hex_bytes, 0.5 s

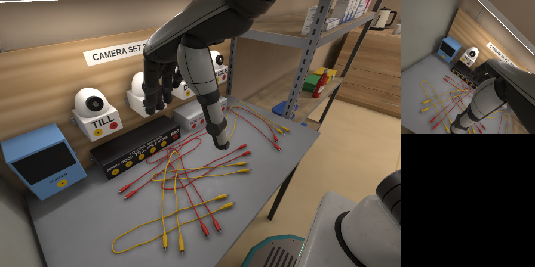R -31 190 275, 0 100 0, -77 0 64, 136, tips 21 -16 175, 30 148 177, 6 149 178, -18 150 173, -40 147 146. Base. Camera 1344, 0 63 78, 100 0 0

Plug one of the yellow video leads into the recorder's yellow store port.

7F18067FF80080080000080080080080080080080080080080080080080080080076AA0B6E0
